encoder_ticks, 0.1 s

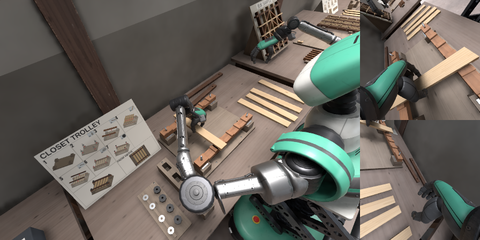R joints 109 86 -73 106 105 -74 -14, 507 -354 214, 0 1 -100, 82 58 0, 50, tips 15 15 124, 21 79 125, 4 79 125, -13 80 121, -27 81 110. L joints 94 61 -70 103 109 -81 -48, 500 194 114, 0 13 -99, 0 99 13, 22, tips 15 -21 124, 15 -72 125, 6 -45 63, -10 -43 56, -22 -42 51. Torso joints 139. Base. Camera 127 580 758, 54 -41 -73, -69 -72 -10
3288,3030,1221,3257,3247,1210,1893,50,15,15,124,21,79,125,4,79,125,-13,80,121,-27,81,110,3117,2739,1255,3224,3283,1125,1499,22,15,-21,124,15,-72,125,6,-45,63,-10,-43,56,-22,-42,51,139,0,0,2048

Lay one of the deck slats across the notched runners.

3288,3031,1221,3258,3247,1210,1893,50,15,15,124,21,79,125,4,79,125,-13,80,122,-27,81,110,3112,2735,1253,3221,3282,1125,1491,7,17,-44,118,18,-50,119,6,-45,62,-10,-43,56,-21,-41,52,139,0,0,2048
